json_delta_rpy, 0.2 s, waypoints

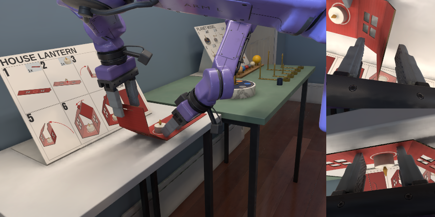R 509 -63 20, 71 -5 -70, 7 100 0, 50. L 566 60 120, -1 -17 -99, 7 98 -17, 50. Base. Camera 115 566 337, 53 -79 -32, -84 -53 -7

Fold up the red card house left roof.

{"right": {"position": {"x": -12.1, "y": -7.5, "z": 13.5}, "rotation": {"roll": 0.1, "pitch": 4.4, "yaw": 2.8}}, "left": {"position": {"x": -8.6, "y": -1.6, "z": 20.2}, "rotation": {"roll": -0.1, "pitch": -0.5, "yaw": 0.0}}}
